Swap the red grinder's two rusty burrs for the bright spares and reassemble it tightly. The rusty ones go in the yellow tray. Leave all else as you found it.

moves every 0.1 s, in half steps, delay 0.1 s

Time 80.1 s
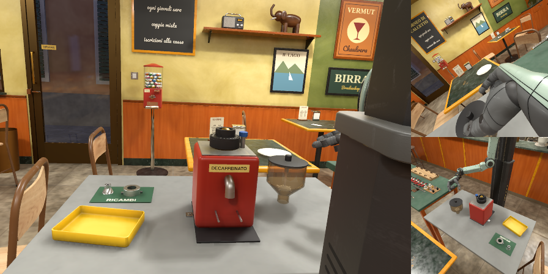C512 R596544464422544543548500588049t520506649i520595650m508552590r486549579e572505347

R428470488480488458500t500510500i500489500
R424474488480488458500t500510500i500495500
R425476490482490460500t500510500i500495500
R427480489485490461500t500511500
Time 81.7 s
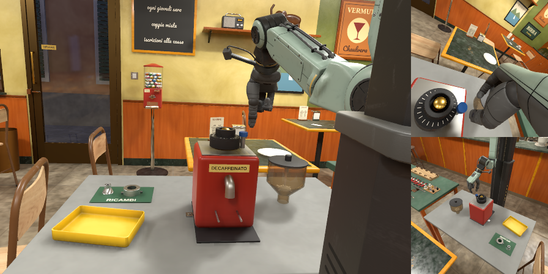C512 R537528451499600501526499597017t519530649i520581650m508552590r486549580e568505349

hold
hold
R503500501498500501500
hold
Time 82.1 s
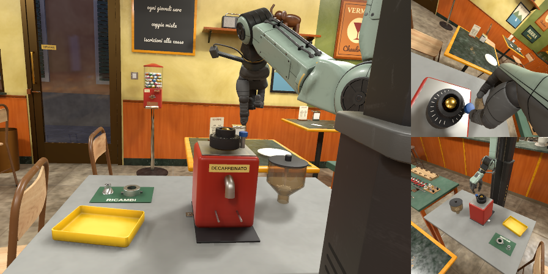C512 R535528451500600500525500597017t519530649i520581650m508552590r486549580e567505350

hold
R500526500
R500548500t500503500i500498500
R502548499t500507500i500495500
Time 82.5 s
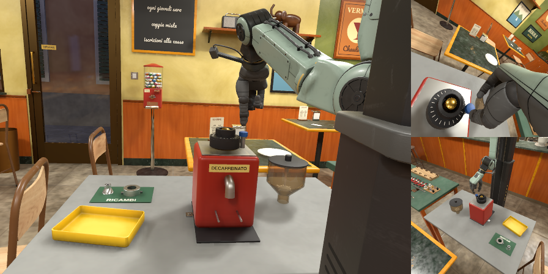C512 R535532451500600499525500597017t519530649i520581650m508552590r486549580e568505349

R500536500
R500520500t500506500i501495500
Rt500499500i501495500
Rt500502499i500499499
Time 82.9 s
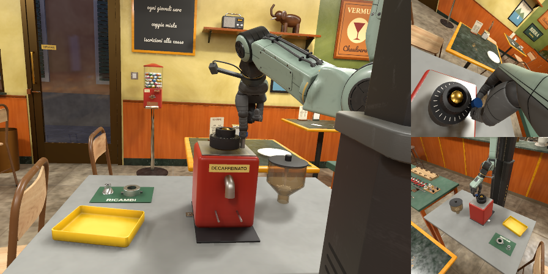C512 R535538451500600500525500597010t519535649i521577650m508552590r486549580e569505347

Rt502518495i502484495m500500498r500500498
Rt504534487i505470487m500499496r500500496
Rt506544480i508460480
R498500501500496500500t506544479i508460480m500500496r500500496
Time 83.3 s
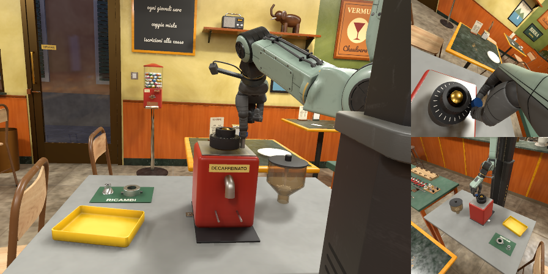C512 R535538451500600500525500597006t519538648i521574649m508552587r486549577e569505347

R498500501500474500500t506543480m500500496r500500497
R499500503500450500500t506541481i508461481m500500496r500500497
R501500502501440502500t504539483i507463483m500500496r500501497
R498500501501438502500t502537484i507465484m500500496r500501497
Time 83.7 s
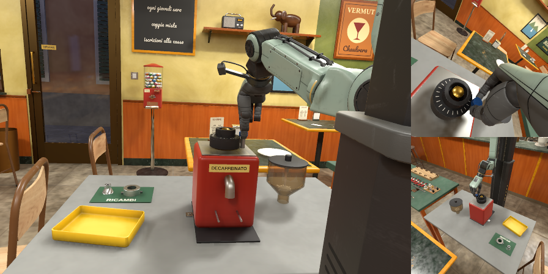C512 R535538451500600500495500600006t524538648i521575650m508552582r486549573e570505344

R496500501500438500500t499534485i507467485m500500496r500501497
R496500501500442500500t498532487i506468486m500500496r500501497
R496500501501464502500t498531488i506469487m500501497r500501497
Rt498530488i506470487
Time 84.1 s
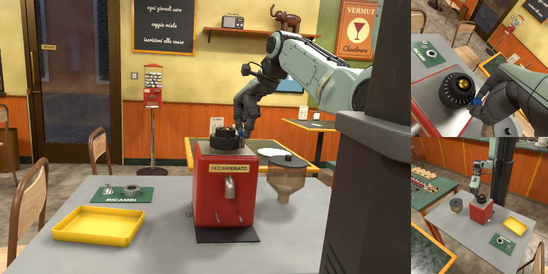C512 R535538451500600500459500591006t523538648i521575650m508552578r486550570e570505345

Rm500502499r500501498
R498500501t500530488i505471488r500501499
Rt500522492i504478492
R498498501500506500500t500508498i501492498m500499500r500500501
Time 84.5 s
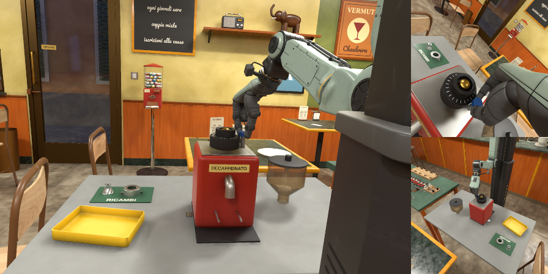C512 R535538451500600500457500590008t520538648i521575650m508554576r486551567e570505345

R498498501500512500500t501500500i500501500r500499501
R498496501500514500500t501500500
R500496500500514500500t502500500i500501500
R500496500500514500500t501500500i500501500
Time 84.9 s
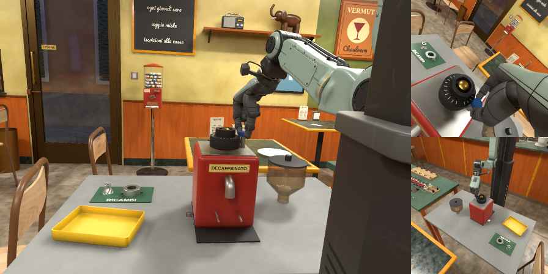C512 R535537451500600500466500594011t520535649i521577650m508553576r486551568e570505344

R500496500500516500500t501499500i499503500
R500498500499532498500t500495500i499506500m500500502r500499503
R499500498497550499500t500494499i499505500m500499508r500499506
R499500498500560500500t500496500i500502500m500499510r500498508
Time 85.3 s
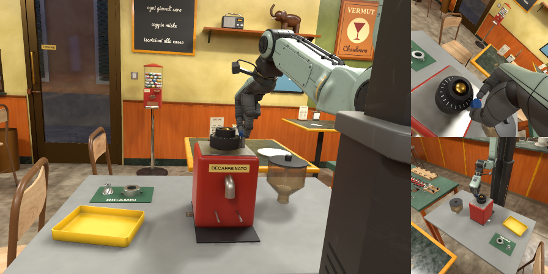C512 R535537451500600500489500599017t520531649i520582650m508552579r486550571e570505344

R500500500500562500500t499499500m500500509r500499507
R500500500500564500500t499502500m500501507r500499506
R499500503500568500500t499505500i500496500
R499502503499572498500t500508500i501493500
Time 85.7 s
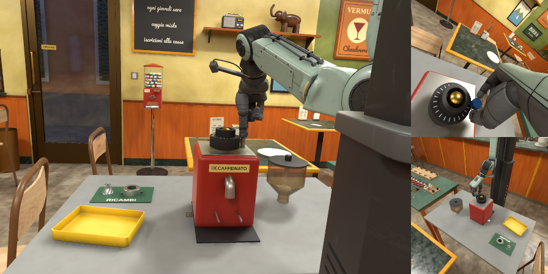C512 R535537451499600500538500592016t519531649i520581650m508552589r486548579e568505349

R498500501499552498500t500504500i500496500
R498500501499524498500t501504499i500496499m499500499r500500499
Rt501508498i501493498m500500496r500500497
R502500499498498501500t502512497i502489497r500500496
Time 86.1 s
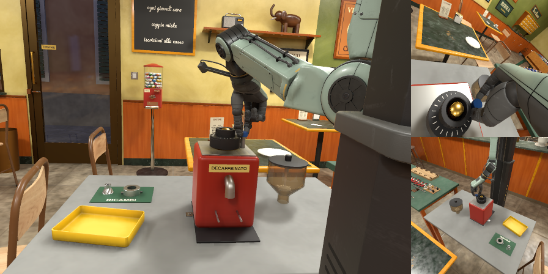C512 R535537451500600500560500580010t519536648i521576650m508553588r486548579e564504354

R502500499498476501500m500500496
R500500500500446500500t501512497i501490497m500500496r500500496
R500500500500432500500m500500496
R502500499501432502500m500500496r500500497
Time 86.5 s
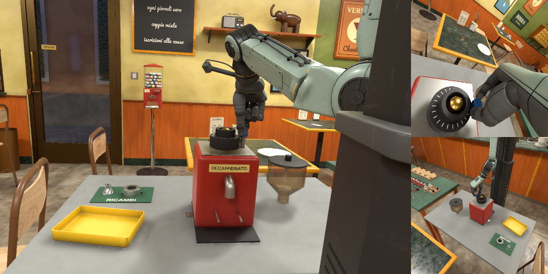C512 R535537451500600499530501595008t520536648i521575649m508553583r486548574e568505349

R502500499501436502500m500500496r500501497
R500500500500438500500
R500500500502438499500i502489497m500500497r500501497
R502500499501440502500m500500497r500501497
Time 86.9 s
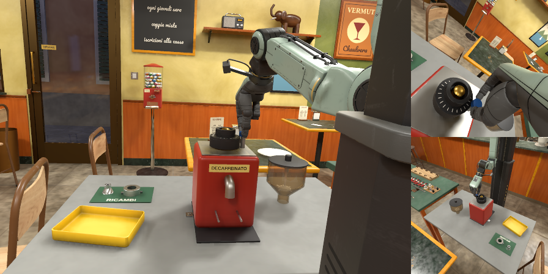C512 R534537451501600500482500598008t520537648i521575649m508553579r486549571e570505344

R502500499501440502500
R500500500501440502500t499511497m500501498r500501498
R500500500500438500500
R501500502498438501500t499509498i501491498r500501499
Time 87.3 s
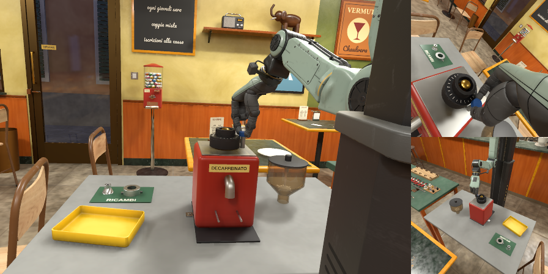C512 R534537451500600501440500580009t520537648i521575650m508554576r486550568e569505348

R503500501498458501500t500504499i500496499
Rt501500500i500501500m500499501r500499501
Rt500499500r500499501
R500500500500504500500i500501500
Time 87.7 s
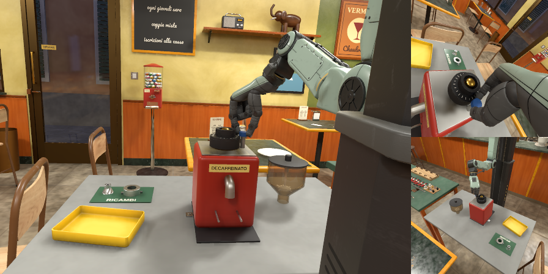C512 R535537451500600500426500568010t521536649i521577650m508553577r486550568e569505352

R500502500500522500500t500499500
R500502500498548501500t500498500i500502500
R500500500500560500500t500497500i500503500
R500500500502562499500i500504500
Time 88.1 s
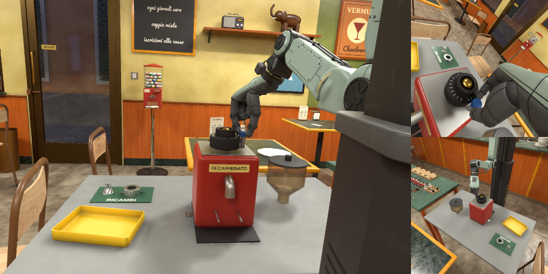C512 R535537451500600500450500587013t520533649i521578650m508553577r486550568e570505347

R499500498500562500500i499502500m500500503r500499503
R500500500500562500500t499498500i499501500m500500507r500499506
R500500500500560500500i499501500m500499508r500499507
R498500501500560500500m500500507r500499507
